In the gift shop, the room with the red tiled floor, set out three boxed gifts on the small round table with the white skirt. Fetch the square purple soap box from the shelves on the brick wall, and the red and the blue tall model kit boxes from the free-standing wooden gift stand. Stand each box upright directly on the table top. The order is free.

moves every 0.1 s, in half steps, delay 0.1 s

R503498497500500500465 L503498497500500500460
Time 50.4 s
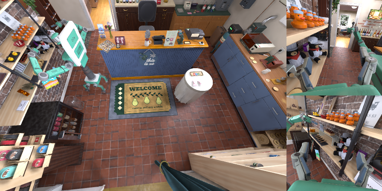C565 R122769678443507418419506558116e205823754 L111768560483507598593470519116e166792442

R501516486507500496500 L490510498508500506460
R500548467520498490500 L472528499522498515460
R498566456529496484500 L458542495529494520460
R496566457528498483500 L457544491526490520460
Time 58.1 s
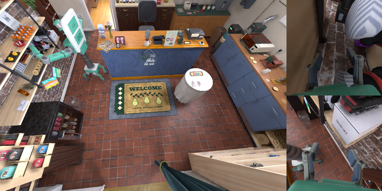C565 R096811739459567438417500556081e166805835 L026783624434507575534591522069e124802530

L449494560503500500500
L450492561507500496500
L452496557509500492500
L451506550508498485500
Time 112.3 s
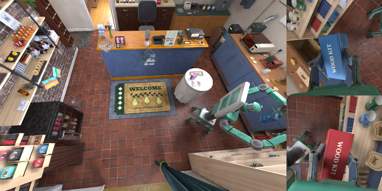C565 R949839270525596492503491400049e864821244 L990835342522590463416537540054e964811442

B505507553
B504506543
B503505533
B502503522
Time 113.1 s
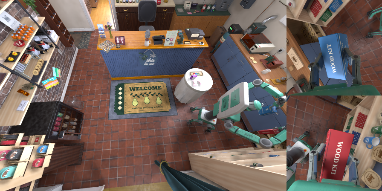C565 R967839287527596496519491402049e887821247 L996835365528590467411537526054e954811460

B501500535
B502500546
B502500555
B503501564
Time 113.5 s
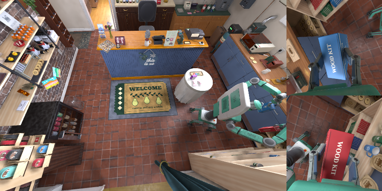C565 R978839300527596500531491405049e903821251 L996835381532590471408537514054e943811470

B503501571
B503501577
B503501581
B503501583
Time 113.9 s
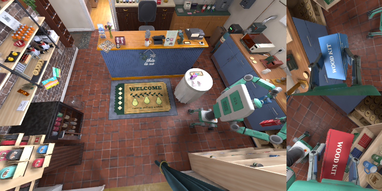C565 R992839326526596505550491414049e930821262 L993835409537590478407537495054e922811485

B504500583
B504500583
B503501580
B503501576
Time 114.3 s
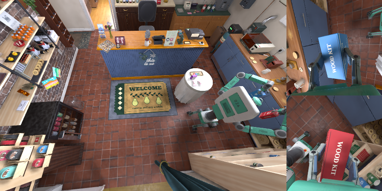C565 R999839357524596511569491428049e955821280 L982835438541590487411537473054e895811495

B503501570
B503500563
B502501554
B501500545
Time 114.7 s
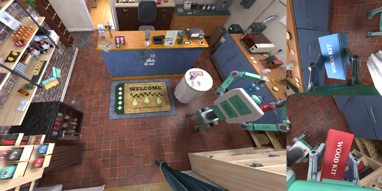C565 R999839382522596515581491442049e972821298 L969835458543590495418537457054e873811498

B501500534
B501500524
B501500512
B500500506
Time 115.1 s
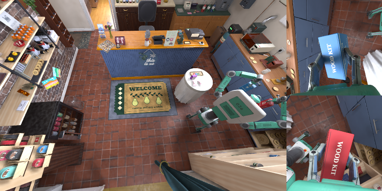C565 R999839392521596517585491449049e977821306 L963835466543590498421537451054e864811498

B499501508
B499501517
B499501526
B499501535
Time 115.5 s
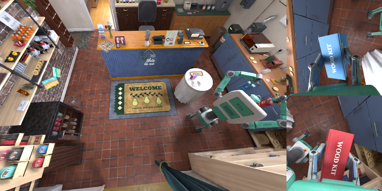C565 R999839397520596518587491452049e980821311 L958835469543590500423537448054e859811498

B498502543
B498503551
B497503558
B497503564
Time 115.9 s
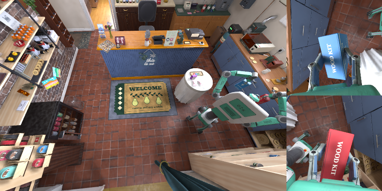C565 R994839416517596521593491465049e986821328 L943835481543590506431537437054e840811496

B497502570
B497503575
B496503580
B496504583
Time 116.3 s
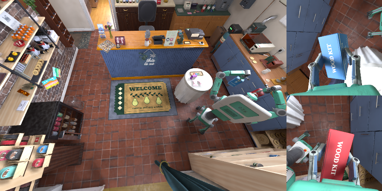C565 R981839442512596524599491485049e991821353 L917835495540590515446537424054e813811487

B496503586
B496504587
B496504588
B496504588
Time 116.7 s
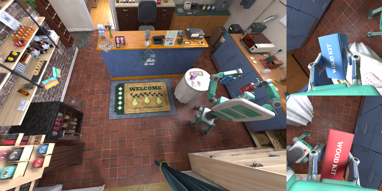C565 R958839468506596526599491510049e990821385 L883835503535590525466537413054e784811470

B496503586
B496503584
B496503582
B496503578
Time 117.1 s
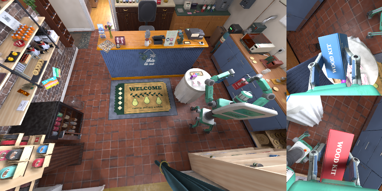C565 R931839487500596527594491534049e982821414 L849835503529590532488537408054e761811447

B496503573
B497503568
B497503562
B498502555
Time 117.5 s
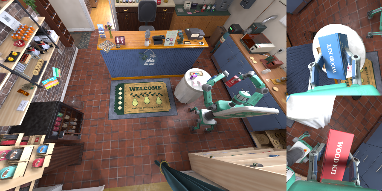C565 R905839497495596526585491552049e970821436 L822835496522590537507537407054e747811425

B498502547
B498502540
B498502532
B499501523
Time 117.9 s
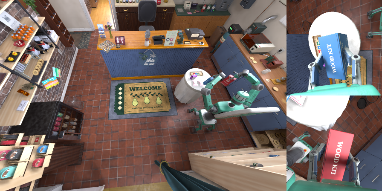C565 R889839500491596525578491561049e960821447 L806835490517590540518537409054e741811410

B500500514
hold
hold
hold
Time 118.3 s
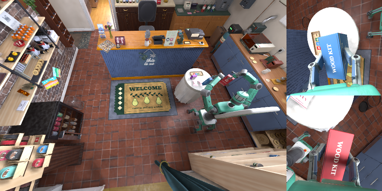C565 R886839501491596525577491563049e959821450 L803835489516590540520537409054e740811407

hold
hold
R503496497500488500500 L525510531497502500500
R503496497500476500500 L552524564
